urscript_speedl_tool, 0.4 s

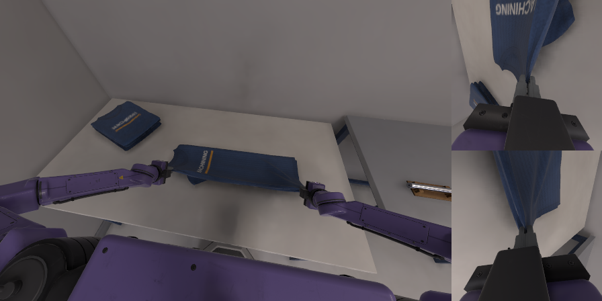R 342 656 260, 9 82 56, 13 -57 81, 4. L -269 656 356, 9 83 56, -14 56 -81, 7. Base. Head 9 54. Camera 1537, 0 81 58, 100 0 0

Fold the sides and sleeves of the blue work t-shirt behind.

speedl(in_tool([0.000, -0.078, 0.027, 0.00, 0.00, 0.00]), a=5) # right
rq_move(250) # right
speedl(in_tool([-0.002, 0.077, 0.027, 0.00, 0.00, 0.00]), a=5) # left
rq_move(234) # left
set_base([0.000, 0.000, 0.000])
set_head([0.00, 0.00])
